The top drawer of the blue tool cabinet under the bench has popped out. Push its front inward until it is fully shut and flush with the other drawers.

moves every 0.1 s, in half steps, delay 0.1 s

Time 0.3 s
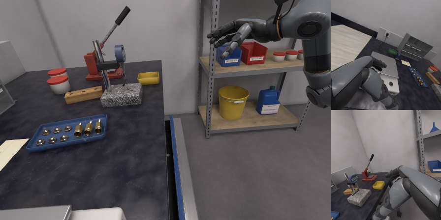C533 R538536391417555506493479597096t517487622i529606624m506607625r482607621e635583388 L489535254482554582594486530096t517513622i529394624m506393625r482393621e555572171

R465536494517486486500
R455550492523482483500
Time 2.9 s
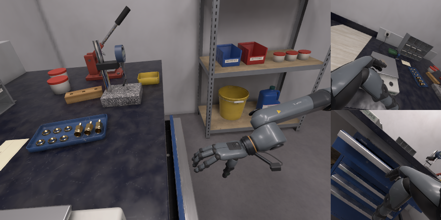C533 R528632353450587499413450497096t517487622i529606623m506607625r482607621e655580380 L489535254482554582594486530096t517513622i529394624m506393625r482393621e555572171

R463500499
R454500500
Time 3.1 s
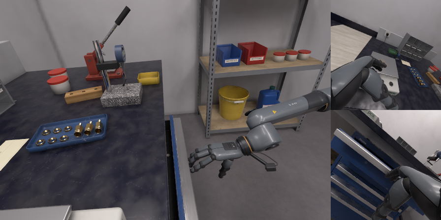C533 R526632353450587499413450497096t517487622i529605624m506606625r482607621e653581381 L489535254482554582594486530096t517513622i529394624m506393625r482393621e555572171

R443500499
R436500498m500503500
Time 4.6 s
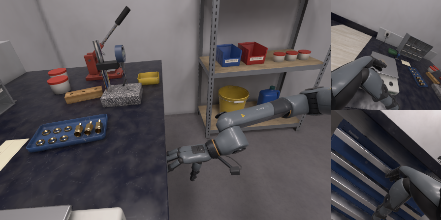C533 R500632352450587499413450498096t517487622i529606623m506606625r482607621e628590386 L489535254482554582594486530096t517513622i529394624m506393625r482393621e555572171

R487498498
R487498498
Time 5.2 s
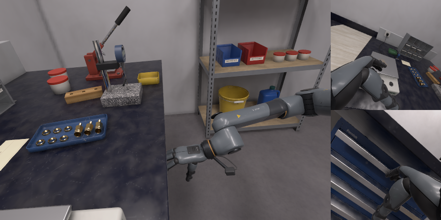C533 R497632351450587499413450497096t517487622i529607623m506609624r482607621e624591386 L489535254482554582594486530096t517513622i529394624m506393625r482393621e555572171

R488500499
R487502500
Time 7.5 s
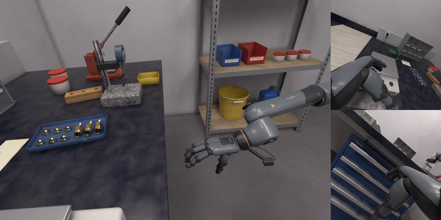C533 R523625352450587499413450497096t517487622i529606623m506608624r482607621e650578384 L489535254482554582594486530096t517513622i529394624m506393625r482393621e555572171

hold
hold
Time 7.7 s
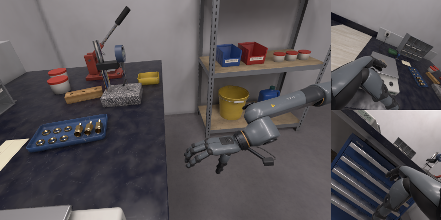C533 R523625352450587499413450497096t517487622i529606623m506608624r482607621e650578384 L489535254482554582594486530096t517513622i529394624m506393625r482393621e555572171

hold
hold
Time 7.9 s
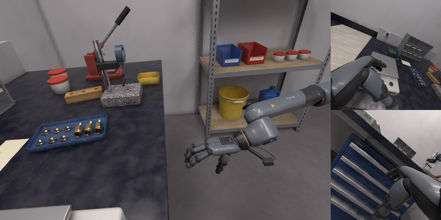C533 R523625352450587499413450497096t517487622i529606623m506608624r482607621e650578384 L489535254482554582594486530096t517513622i529394624m506393625r482393621e555572171

hold
hold
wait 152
done
